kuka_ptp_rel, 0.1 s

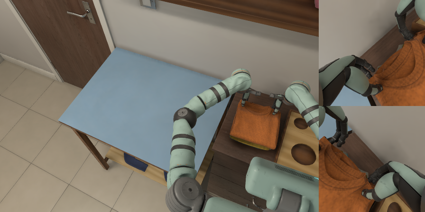R joints 97 19 -56 43 97 -95 71, 666 7 78, -36 12 -92, 93 7 -36, 22, tips 13 22 105, 17 52 106, 3 62 105. L joints 88 43 -58 65 102 -92 66, 667 144 77, -33 -11 -94, -95 7 32, 28, tips 13 -20 104, 18 -67 105, 3 -54 105. Torso joints 160. Base. Camera -82 149 1125, 47 29 -83, 40 -91 -10

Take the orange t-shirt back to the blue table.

R: PTP_REL {A1 -0.13, A2 0.29, A3 -0.02, A4 0.70, A5 0.08, A6 -0.21, A7 0.45}
R: GRIP(3.2)
R: SET_thumb({thumb_x -0.4, thumb_y 1.3, thumb_z 0.1})
R: SET_index({index_x 0.0, index_y -1.4, index_z 0.1})
L: PTP_REL {A1 0.46, A2 -0.48, A3 -0.20, A4 -0.98, A5 0.97, A6 -1.09, A7 0.19}
L: GRIP(22.4)
L: SET_middle({middle_x -0.8, middle_y 1.3, middle_z 0.0})
